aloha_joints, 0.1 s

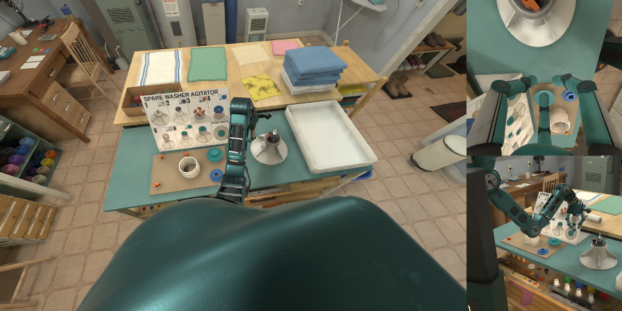R joints 38 31 104 -11 -95 -168, 450 -313 174, 0 -1 -100, -58 81 0, 30, tips 0 -23 153, 20 12 153, -20 12 152. Torso joints 748. Camera 88 -34 767, 43 -26 -86, -51 -86 0
[0.658, 0.534, 1.809, -0.193, -1.662, -2.938, 0.20, 0.000, -0.023, 0.153, 0.020, 0.012, 0.153, -0.020, 0.012, 0.152, 0.748]

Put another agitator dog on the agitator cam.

[0.544, 0.443, 1.953, -0.190, -1.717, -2.938, 0.20, 0.000, -0.023, 0.153, 0.021, 0.012, 0.152, -0.020, 0.012, 0.152, 0.748]
